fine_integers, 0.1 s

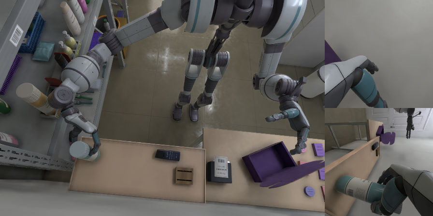R 638 -662 158, 86 -9 -50, 10 99 0, 56, tips 23 19 153, 30 96 154, 6 95 154. L 571 136 380, 61 -78 15, -79 -61 4, 119, tips 21 13 152, 30 -130 154, 6 -130 154. Base. Camera 760 -348 1045, -37 4 -93, -5 100 6
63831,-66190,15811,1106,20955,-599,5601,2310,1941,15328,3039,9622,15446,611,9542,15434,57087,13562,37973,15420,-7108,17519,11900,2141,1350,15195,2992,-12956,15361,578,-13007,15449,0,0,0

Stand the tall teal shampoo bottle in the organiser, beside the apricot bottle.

63815,-66088,17655,1096,20926,-608,4101,2373,4885,14708,2985,7692,15137,592,8445,15205,57029,13635,37983,15407,-7106,17528,11900,2135,1349,15195,2992,-12955,15362,577,-13005,15450,5,-18,0
